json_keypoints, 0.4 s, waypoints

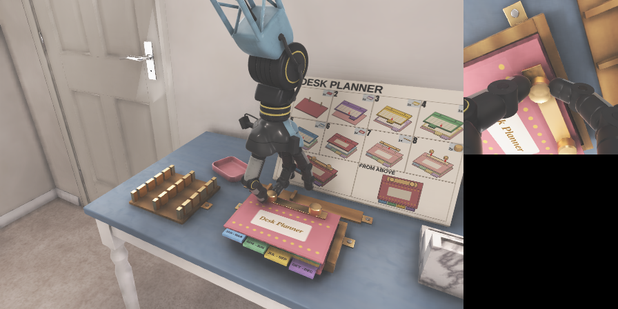R 772 -234 73, 0 1 -100, 96 -27 0, 17, tips 0 -22 175, 30 95 176, 0 18 176, -30 95 177. Base. Camera 293 -522 450, 68 57 -46, 63 -77 -2
{"arm": {"points": [772.0, -234.7, 193.4, 754.2, -228.8, 73.4, 790.1, -238.7, 73.4], "thumb": [0.0, -22.5, 174.6], "index": [30.3, 94.9, 176.1], "middle": [0.0, 18.1, 176.3], "ring": [-30.3, 94.6, 176.6]}, "base": [0.0, 0.0, 0.000]}

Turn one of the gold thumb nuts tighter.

{"arm": {"points": [772.4, -235.5, 194.1, 762.2, -230.8, 74.2, 781.8, -239.7, 74.1], "thumb": [0.0, -5.5, 167.6], "index": [30.3, 93.9, 177.1], "middle": [0.0, -6.6, 165.3], "ring": [-30.3, 93.6, 176.6]}, "base": [0.2, 0.0, 0.000]}
